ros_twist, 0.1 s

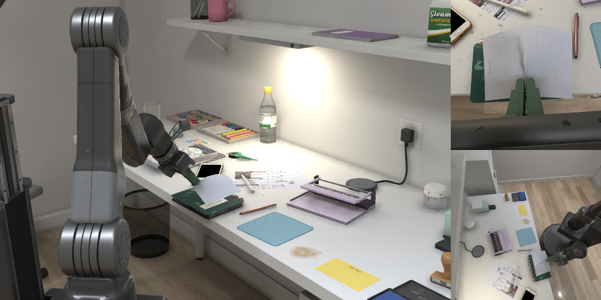R 147 489 844, 42 48 -77, 76 -66 1, 2. Camera 502 -951 1422, -17 93 -32, 99 17 -3

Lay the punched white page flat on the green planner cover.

twist: {linear: {x: -0.037, y: 0.043, z: -0.139}, angular: {x: 0.00, y: 0.00, z: 0.00}}
gripper: {position: 0.003}
